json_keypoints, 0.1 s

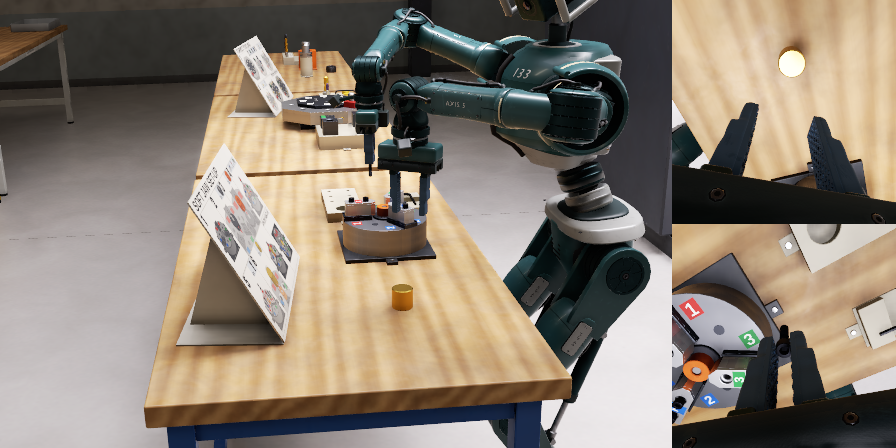R 414 -157 174, -1 0 -100, -26 -96 0, 12. L 400 308 197, 1 1 -100, 87 -50 0, 42. Base. Camera 671 1836 692, -8 -94 -32, -100 9 -2
{"right": {"points": [414.9, -156.4, 294.3, 418.3, -141.2, 174.2, 409.8, -172.1, 174.3]}, "left": {"points": [399.5, 306.6, 317.3, 427.2, 292.2, 197.4, 373.6, 323.2, 197.3]}, "base": [0.0, 0.0, 0.000]}

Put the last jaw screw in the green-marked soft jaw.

{"right": {"points": [395.0, -99.5, 306.6, 397.2, -89.5, 186.6, 391.9, -108.8, 186.6]}, "left": {"points": [399.5, 306.7, 316.9, 427.2, 292.2, 197.0, 373.6, 323.2, 196.8]}, "base": [-0.1, 0.1, 0.000]}
